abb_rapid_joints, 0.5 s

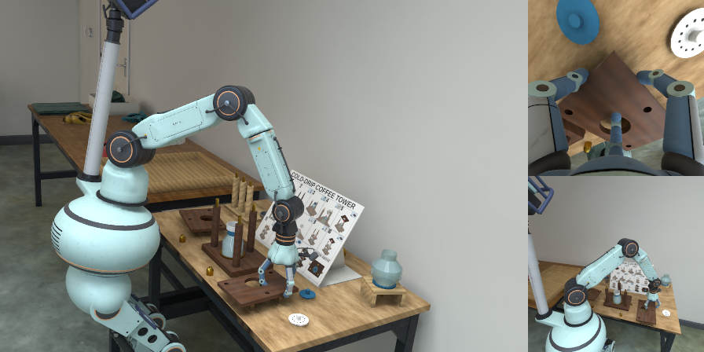R joints 51 49 96 14 30 97, 301 -418 46, 1 -1 -100, -94 -35 -1, 74, tips 0 -50 146, 36 19 146, -39 22 146. Torso joints 248. Base. Camera -547 -1575 839, 52 80 -30, 85 -52 9
MoveAbsJ [50.6,48.6,95.8,14.4,29.9,97.0], vmax, fine, tool0;
g_MoveTo 74.4;
Set_thumb [0.0,-49.9,146.2];
Set_index [36.0,19.3,145.9];
Set_middle [-38.8,22.5,146.3];
Set_torso [247.9];
Set_base [0.0,0.0,0.0];

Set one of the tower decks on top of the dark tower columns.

MoveAbsJ [51.2,35.3,98.7,10.9,40.6,87.7], vmax, fine, tool0;
g_MoveTo 59.8;
Set_thumb [0.0,-17.9,138.3];
Set_index [-3.9,-1.0,126.0];
Set_middle [3.4,-2.1,125.5];
Set_base [-0.1,-0.1,0.0];
